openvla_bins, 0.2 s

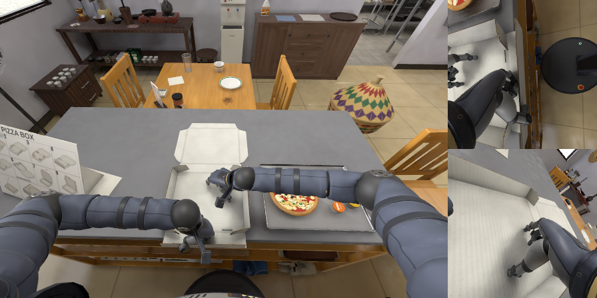R -23 168 727, -1 63 77, -76 -50 41, 68, tips 16 -11 123, 15 101 125, 6 43 74, -10 40 66, -21 39 60. L -99 316 595, -46 75 47, -72 -1 -69, 27, tips 16 -17 107, 16 -74 108, 6 -44 75, -10 -40 66, -22 -39 59. Base. Camera 679, 0 -64 -77

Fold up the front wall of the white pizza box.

128 128 128 128 128 128 141 128 128 128 128 128 128 128 128 128 128 128 128 128 128 128 128 124 130 128 133 135 77 128 128 128 128 127 127 128 128 128 128 128 128 128 128 128 128 128 128
